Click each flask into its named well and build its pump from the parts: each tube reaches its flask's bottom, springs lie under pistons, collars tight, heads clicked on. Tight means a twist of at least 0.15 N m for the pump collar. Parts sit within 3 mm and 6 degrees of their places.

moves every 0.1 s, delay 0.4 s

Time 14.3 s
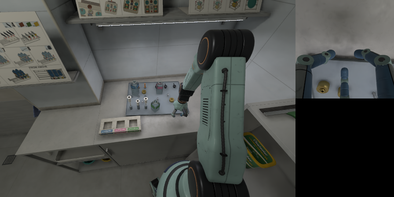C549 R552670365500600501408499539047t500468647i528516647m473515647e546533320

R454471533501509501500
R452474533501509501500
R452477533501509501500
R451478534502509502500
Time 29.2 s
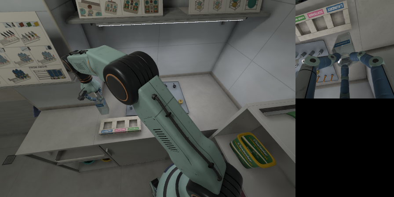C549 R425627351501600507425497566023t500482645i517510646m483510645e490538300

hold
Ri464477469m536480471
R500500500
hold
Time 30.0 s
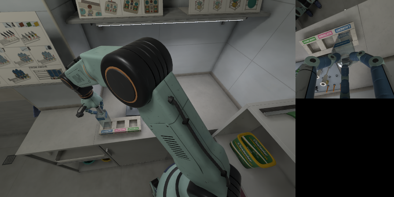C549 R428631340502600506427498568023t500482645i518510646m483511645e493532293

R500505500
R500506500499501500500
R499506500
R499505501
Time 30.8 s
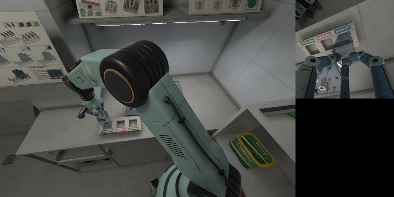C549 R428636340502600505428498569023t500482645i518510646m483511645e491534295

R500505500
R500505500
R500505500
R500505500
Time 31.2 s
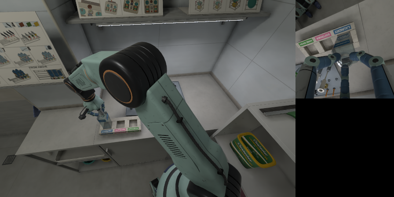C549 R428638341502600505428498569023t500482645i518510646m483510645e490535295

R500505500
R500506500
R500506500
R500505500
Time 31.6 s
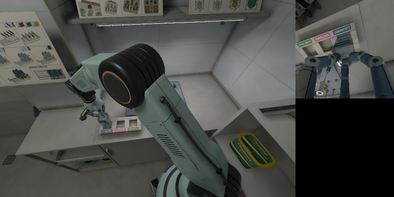C549 R428641341502600505428498569023t500482645i518510646m483510645e490536296

R500505500
R500505500
R501507499
R500509500
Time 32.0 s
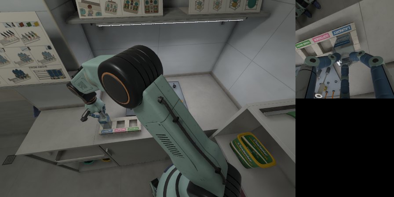C549 R428643341502600505428498569023t500482645i518510646m483510645e489537296

R500511500
R500513500t500530481i464480470m535479471
R499499501500500500500
hold
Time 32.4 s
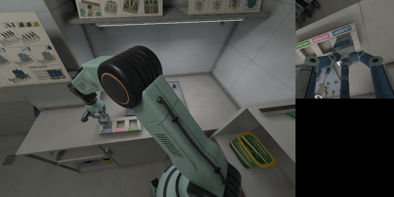C549 R427644341502600505428498569023t500482645i518510645m483510645e488537297

hold
hold
hold
hold
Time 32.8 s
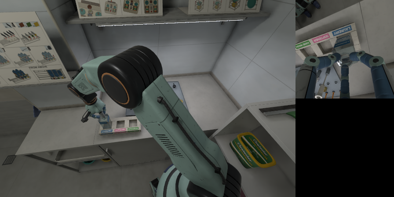C549 R428644340502600505427498569023t500481645i517509645m483510645e489537296

Rt500516492i479488488m520488488
Rt500501500i499500500m501500500
R500499501t500498500i501501500m499501500
R500499500t500497500i503502500m497502500
Rt500494500i504503500m495503500
Rt500493500i505504500m494504501
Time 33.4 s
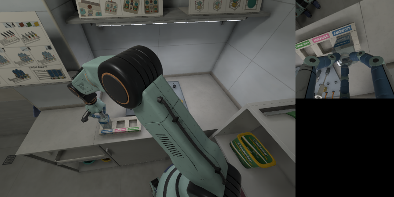C549 R428644341502600505427498569026t500479646i519510646m482510645e489537296

Ri504503501m496502501
Rt500498501m498501501
R500498500t500497501i503502501m496502501
R500491501
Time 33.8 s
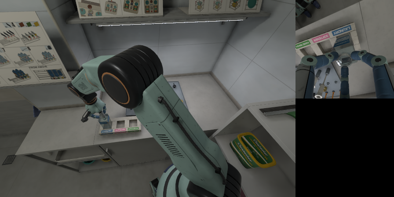C549 R428643341502600505428498569037t500473646i523513646m477513646e489537296

R502484502
R509482508t500499500
R518483516499502500500t500499500
R530486527499505500500
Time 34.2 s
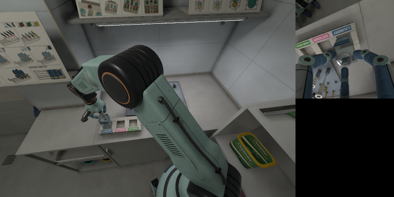C549 R428641341502600505428498569046t500469647i527515647m473516647e490536296

R539488536500507500500
R544490541500509501500
R546493542499510501500
R547496543499511500500
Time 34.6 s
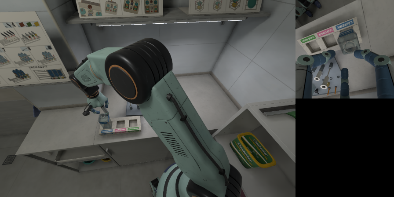C549 R438634350502600505431498572047t500468647i527516647m472516647e496532297

R548499543500511500500
R548500543500511500500
R548500544499512500500
R547502543499511500500
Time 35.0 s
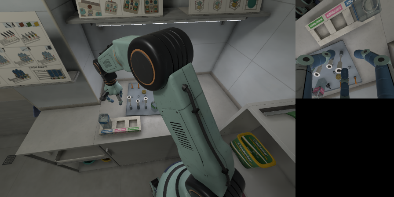C549 R456631366501600503441498581047t500468647i527516647m472516647e505531304

R546503543500511500500
R547504543500511500500
R548506544500511500500
R547507544500511500500
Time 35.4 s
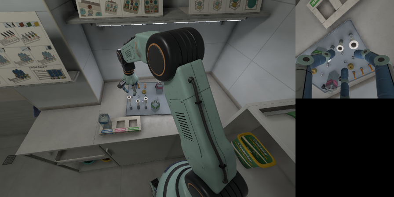C549 R477631385500600501456499590047t500468647i527516647m472516647e514534313

R546508543500511500500
R547510543500511500500
R546513542500511500500
R541516537500508500500
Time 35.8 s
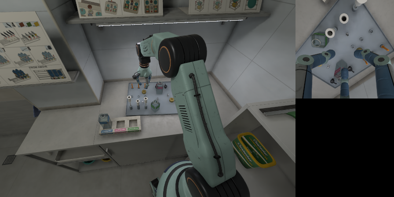C549 R501634406500600500474500597047t500468647i527516647m472516647e522542325

R535518532500505500500
R523517522
R512515511501501499500
R504509504
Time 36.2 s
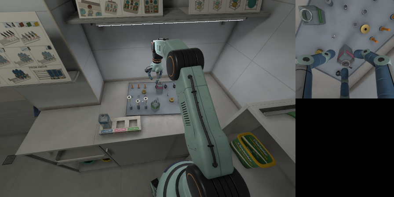C549 R520640423499600499488501599047t500468647i527516647m472516647e530559337

hold
hold
R500500500
R500502500
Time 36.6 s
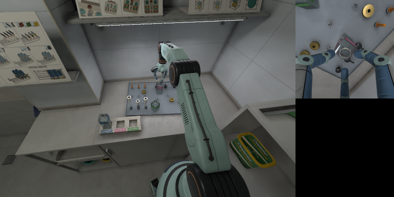C549 R525645427500600499489501599047t500468647i527516647m472516647e534569342

R500508501
R499515501
R499517500
R499514500501500500500
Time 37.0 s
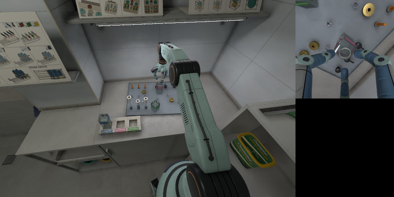C549 R525645427500600500489500599047t500468647i527516647m472516647e534569342

R500508500
hold
hold
Rt500506500i495497500m505497500
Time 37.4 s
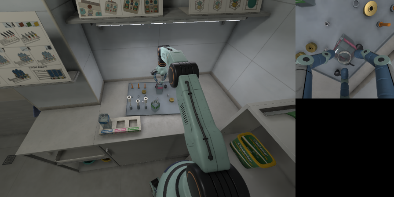C549 R525652428500600500489500599047t500468647i527516647m472516647e533571343

hold
Rt500506500i495497500m505497500
Rt500506500i495497500m505497500
Rt500506500i495497500m505497500
Rt500506500i495497500m505497500
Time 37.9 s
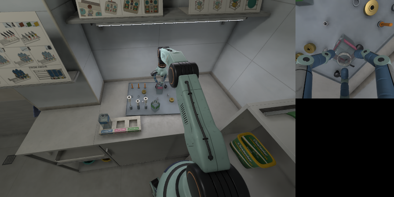C549 R525652428500600500489500599042t500471647i525514647m474515647e533571343

Rt500501500i497498500m505497500
Rt500506497i492495496m508495496
Rt500519490i476486485m523487486
Rt500530483i465480473m534481474
